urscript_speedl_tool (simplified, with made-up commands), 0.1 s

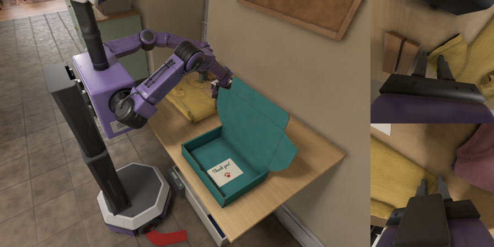R 191 780 913, 0 100 0, 97 0 -23, 28. L 114 780 1187, 0 100 0, -69 0 -73, 28. Base. Camera 795, 0 71 71, 100 0 0

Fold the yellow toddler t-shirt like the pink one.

right: speedl(in_tool([-0.002, -0.011, 0.001, 0.00, 0.00, 0.00]), a=5)
right: rq_move(194)
left: speedl(in_tool([0.007, 0.012, -0.007, 0.00, 0.00, 0.00]), a=5)
left: rq_move(193)
set_base([0.000, 0.000, 0.00])
